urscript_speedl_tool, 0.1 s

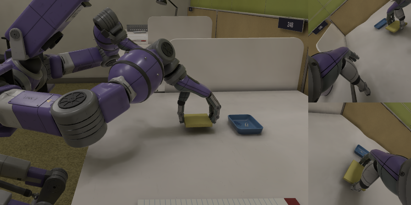R 125 325 804, 5 100 0, 100 -5 6, 71, tips 16 4 125, 21 90 125, 4 90 125, -13 90 122. L -63 262 1064, 0 100 0, -100 0 -7, 96, tips 15 12 123, 21 -106 124, 4 -106 125, -13 -107 122. Camera 361, 0 33 95, 100 0 0

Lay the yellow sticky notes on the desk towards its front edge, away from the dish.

speedl(in_tool([0.004, -0.007, 0.009, 0.03, 0.00, -0.04]), a=5) # right
rq_move(106) # right
set_thumb([0.000, 0.000, 0.000]) # right
set_index([0.000, 0.000, 0.000]) # right
set_middle([0.000, 0.000, 0.000]) # right
set_ring([0.000, 0.000, 0.000]) # right
speedl(in_tool([0.000, 0.000, 0.000, 0.00, 0.00, 0.00]), a=5) # left
rq_move(0) # left
set_thumb([0.000, 0.000, 0.000]) # left
set_index([0.000, 0.000, 0.000]) # left
set_middle([0.000, 0.000, 0.000]) # left
set_ring([0.000, 0.000, 0.000]) # left
